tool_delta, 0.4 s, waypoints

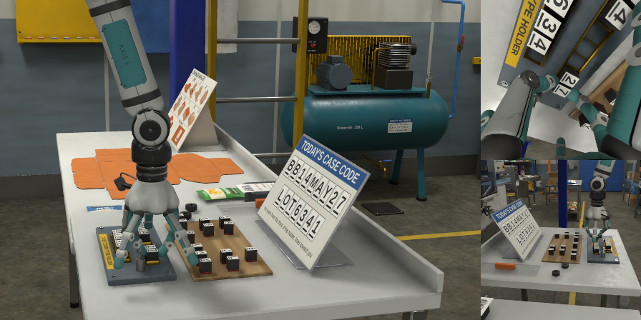R -161 530 1341, 0 100 0, 99 0 -12, 86, tips 0 -18 146, 111 -36 130, 9 15 147, -69 95 129, -111 -36 130. Base. Camera 563, 1 25 97, 100 -2 0

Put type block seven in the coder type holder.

R500500500500500500512t500489498i501499499m504506500r500500500l499499499
